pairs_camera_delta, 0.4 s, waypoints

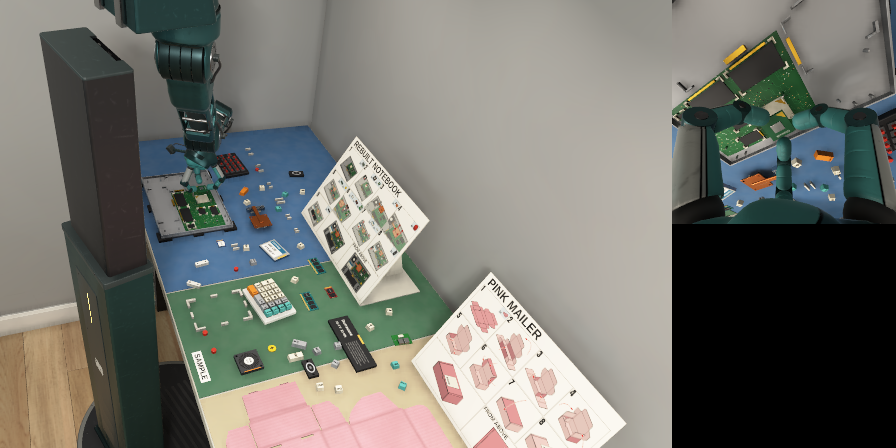R -416 -112 1845, -14 78 61, 59 -43 68, 32, tips 0 -27 137, 17 10 135, -22 13 137. Base. Camera 1139, 14 -78 -61

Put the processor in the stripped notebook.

position x=-1 y=+8 z=+6 rotation rx=-0.1 ry=+0.6 rz=+0.4 grip=-15 thumb thumb_x=+0 thumb_y=+3 thumb_z=-2 index index_x=+0 index_y=+0 index_z=+0 middle middle_x=+3 middle_y=-4 middle_z=-2 | base forward=+0 left=+0 turn_left=+0.0
